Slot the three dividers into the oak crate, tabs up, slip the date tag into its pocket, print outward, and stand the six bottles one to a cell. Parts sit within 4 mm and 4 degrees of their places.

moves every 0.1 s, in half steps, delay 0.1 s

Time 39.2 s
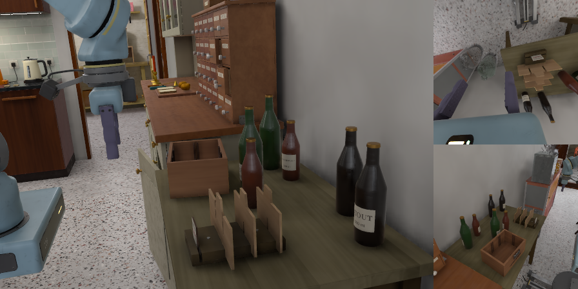C516 R456542402499600500478499598072e390457435

hold
B505500500
B518500500
B533500500
B540500500
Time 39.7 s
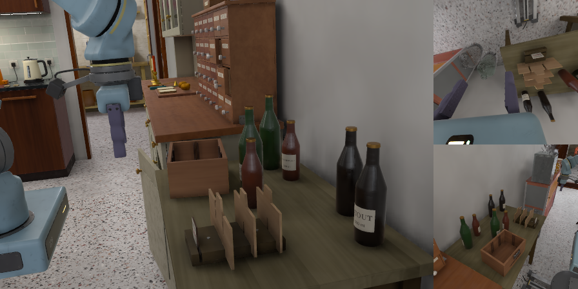C516 R463542404499600500478499598072e397457437

B538500500
B526500500
B511500500
hold
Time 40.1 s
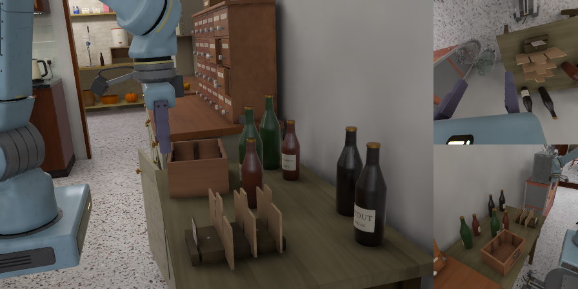C516 R475542406499600500478499598072e409457439

hold
hold
hold
hold
R503508508500498500460
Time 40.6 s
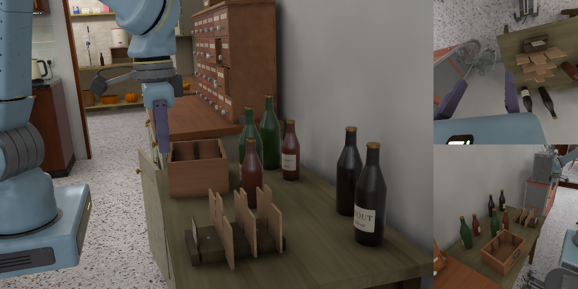C516 R474542406499600500478499598072e408457439

R510518519500492500460
R518530531500474500460
R521542540500456500462
R523550547500444500500
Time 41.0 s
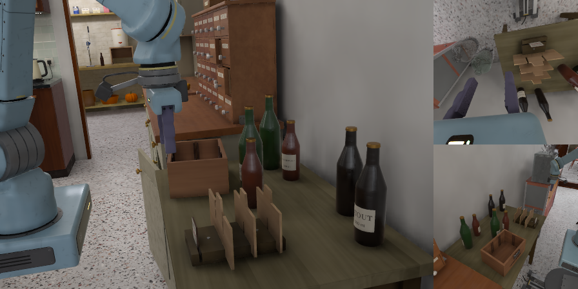C516 R477547411499600500465499594038e412458439

R523550549500438500500
R523550549500436500500
R524548548500436500500
R526548549500436500500
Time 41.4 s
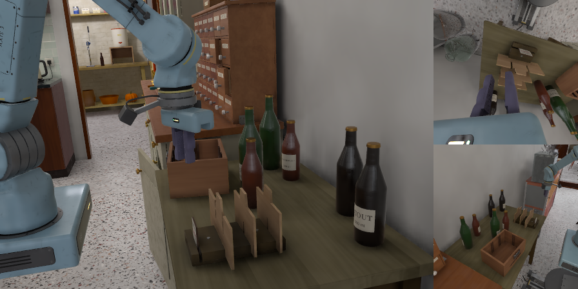C516 R482558422499600500426499567021e419460438

R526548549501436498500
R526548552501436498500
R527546551500438500500
R529544552500436500500
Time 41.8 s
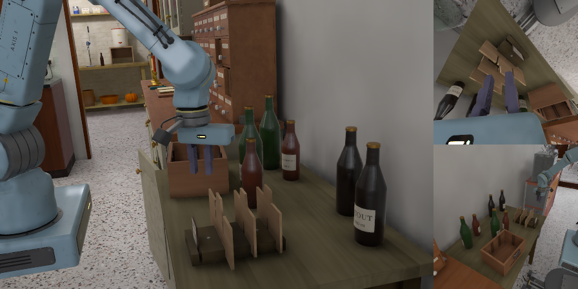C516 R487569433499600500403499524021e428465437

R529540549500440500500
R522538538501454498500
R518540529501468498500
R510530516500484500500
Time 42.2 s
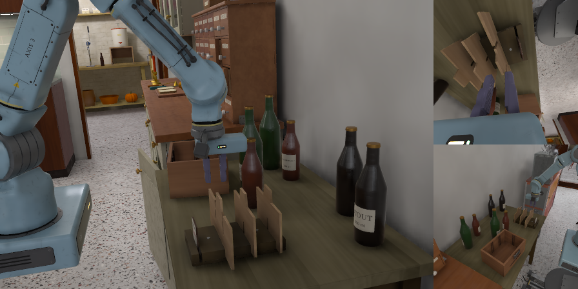C516 R493578443499600500401499483021e437470437

R502518507500494500500
R500508500
hold
hold
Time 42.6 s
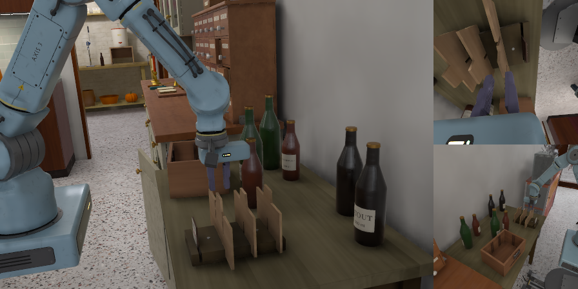C516 R494582444499600500402499478021e439471437

hold
hold
R502512501
R504526501
R506538502
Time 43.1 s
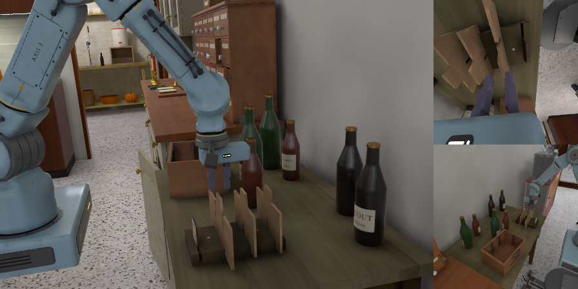C516 R494584444499600500402499478021e441472436

R504544501
R504536501
R503520500
R500506500
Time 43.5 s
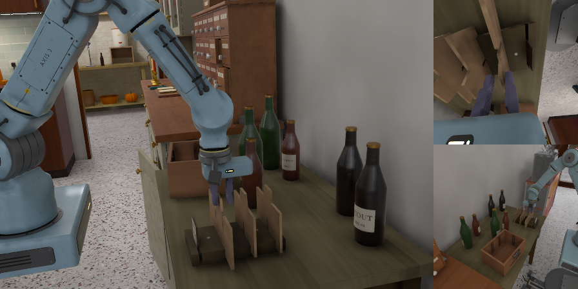C516 R495592444499600500402499479021e446476436

hold
hold
R500500500498502499479
hold
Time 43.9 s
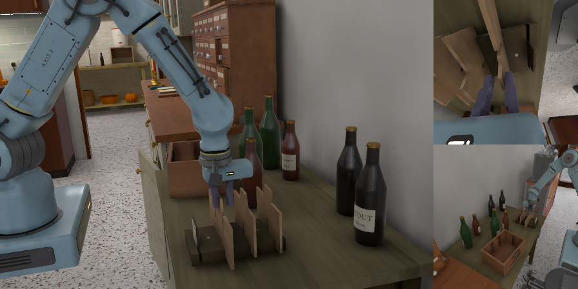C516 R495592444499600500402499479020e446476437

R500500500500500500500
hold
hold
hold
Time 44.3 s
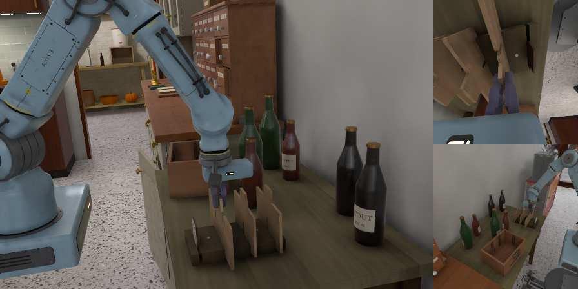C516 R495592444499600500402499479005e446476437

hold
hold
R500486500
R500470500
R499448502
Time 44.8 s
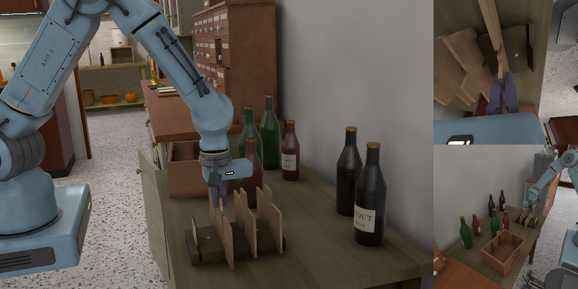C516 R495590444499600500402499479005e444475437

R499430507
R495426533
R491430562
R487442582499502502500
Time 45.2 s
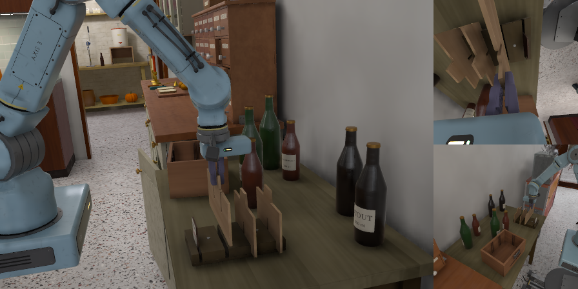C516 R494575449500600500402499479005e435468441

R485452593499504502500
R484462600498506499500
R483466605498506499500
R483472602
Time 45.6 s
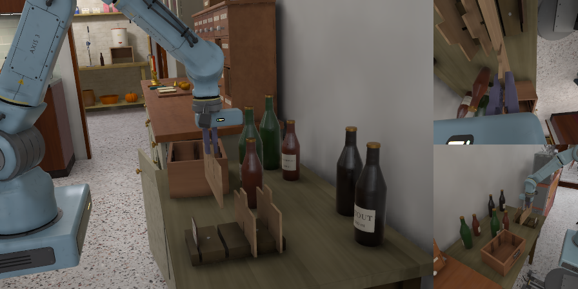C516 R491565470500600498402499483005e429464451

R483476602499504502500
R483478605499506502500
R483482605498504499500
R483486605498504499500
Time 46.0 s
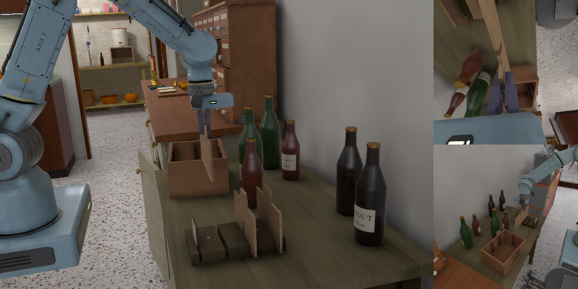C516 R487560493499600497401499486005e429464461

R482488606500504500500
R483494605500504500500
R483496605497506500500
R480500608
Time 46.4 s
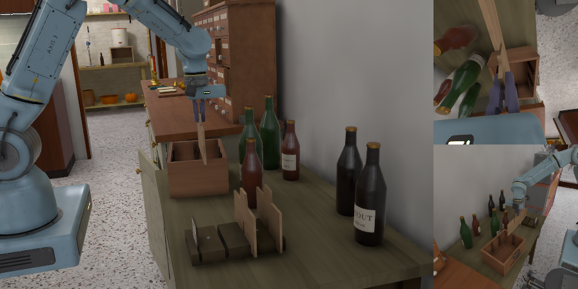C516 R483558516500600496401499489005e431467472

R482504606500504500500
R483506602
R484506597500502500500
R487506576
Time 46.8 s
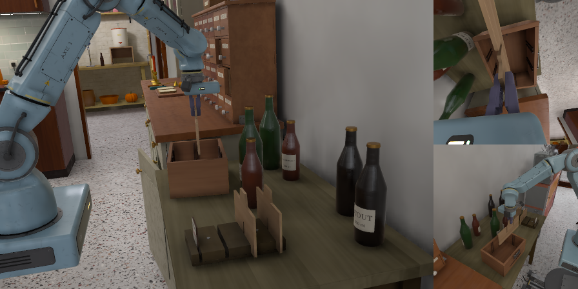C516 R479559539499600495400499492005e435473485

R491508553
R495506530
R498504514
R500502503
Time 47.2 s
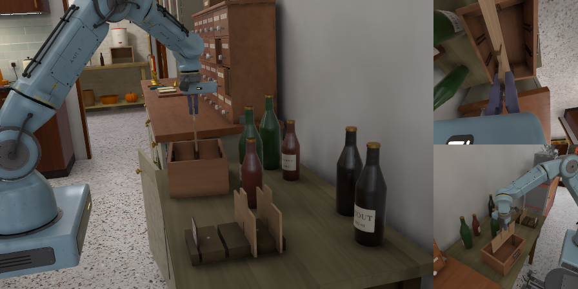C516 R477560550500600495400499492005e436476490

hold
hold
hold
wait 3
R498506499
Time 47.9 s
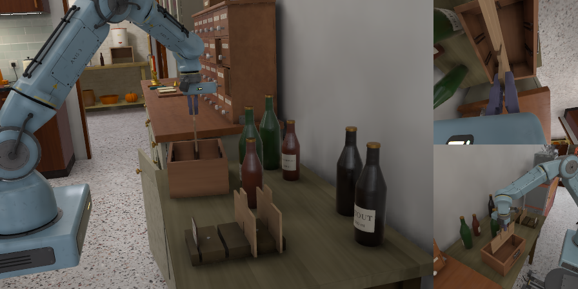C516 R477560550500600495400499492005e436477490

R498512499
R498514499
R500514500
R500512500498500499500
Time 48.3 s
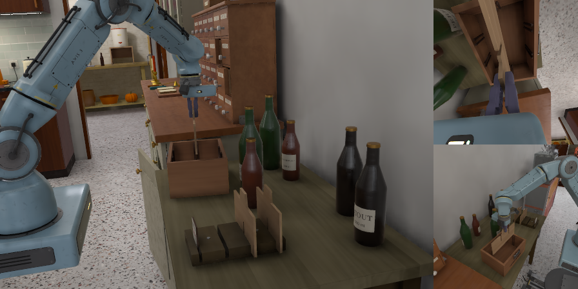C516 R477563550500600495400499492005e436477491

R499512502
R500510503
R500510503
R499512502503500500500
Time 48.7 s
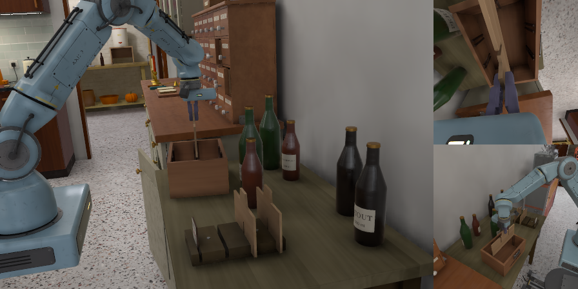C516 R477566550500600494400500493005e437478492

R499518502
R500524500503498500500
R498530499504498501500
R500536497
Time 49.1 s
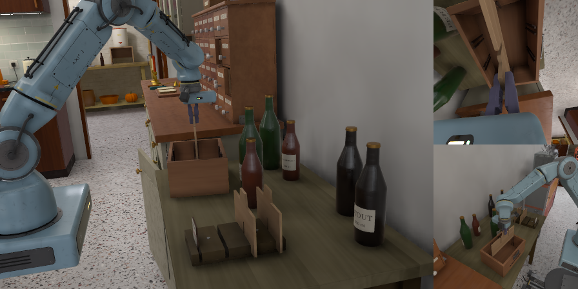C516 R476568550501600498400501492005e438478490

R501546496503500503500
R500558497
R500572497
R501588498
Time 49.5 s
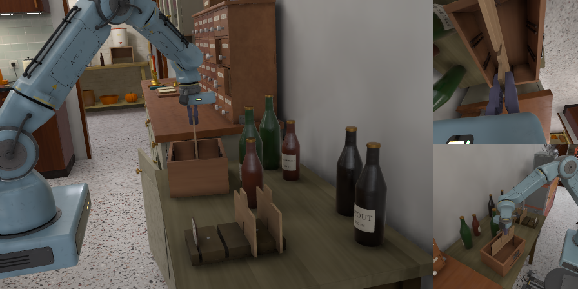C516 R476573549501600500400501492006e439479491

R503572500
R498540496
R500544497
R501546498
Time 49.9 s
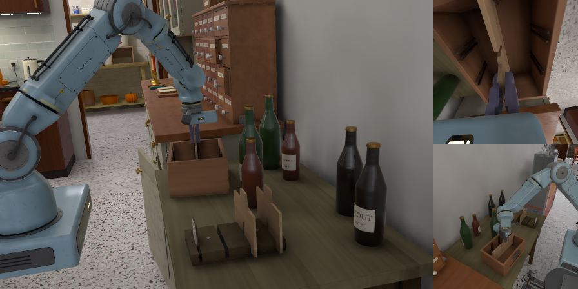C516 R477586549500600499400500492005e444485494

R500538497
R500520497
hold
R501500498
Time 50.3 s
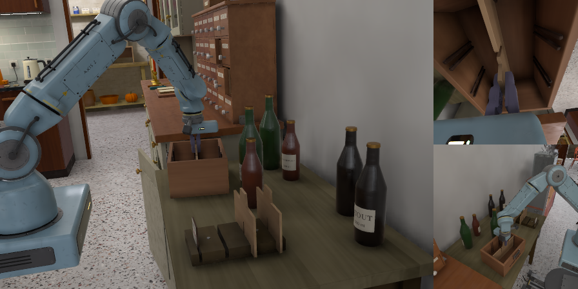C516 R476591549500600499400500492005e445487496

R500502500
R500502500
hold
hold
R500500500500500500510
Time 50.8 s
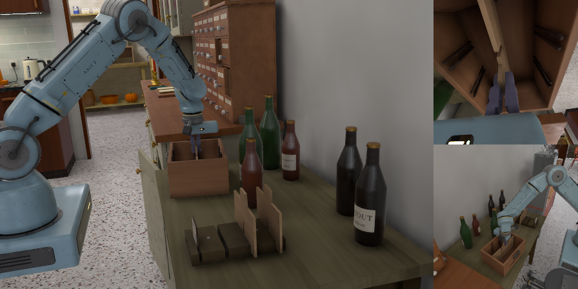C516 R477592549500600499400500492005e445487496

hold
hold
hold
hold
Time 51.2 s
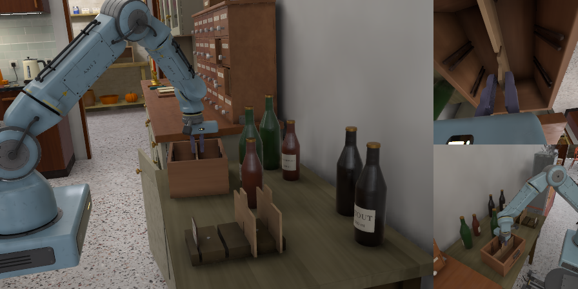C516 R477592549500600499400500492016e445487496

hold
R498488499
R498472499
R500454497
R504444490500500500505
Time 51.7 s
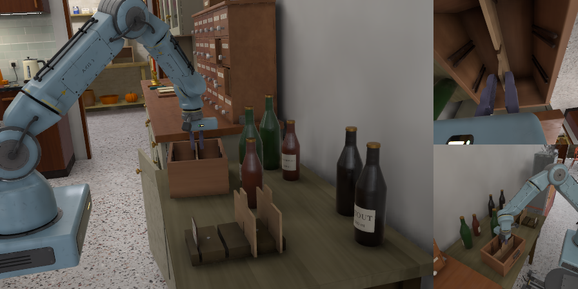C516 R476586549500600499400500492016e443485494

R510450461
R521466431
R529486409500498500500
R533498399500494500500
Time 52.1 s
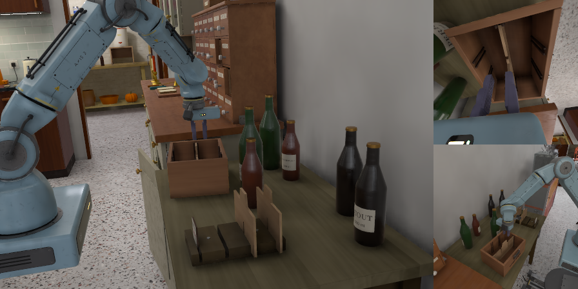C516 R481578535500600499400500491021e442478484

R534504394500492500500
R531506397500494500500
R530506399500494500500
R533506396500494500500
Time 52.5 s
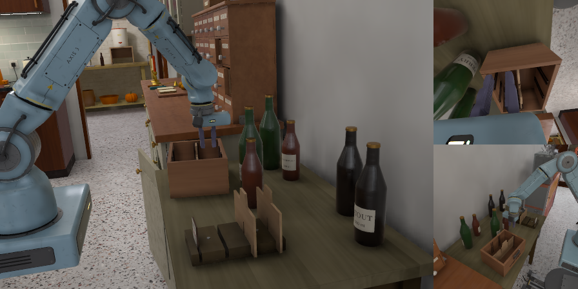C516 R488579512500600500401500486021e443475470

R534506397499494502500
R534504397499494502500
R534502394500492500500
R531502397500494500500
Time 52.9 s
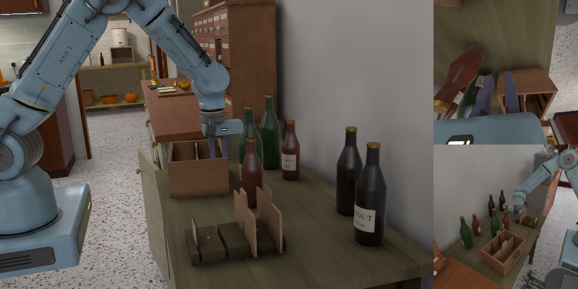C516 R495580489499600500402499481021e445474456

R531502397500496500500
R534500394
R533500399
R529504409
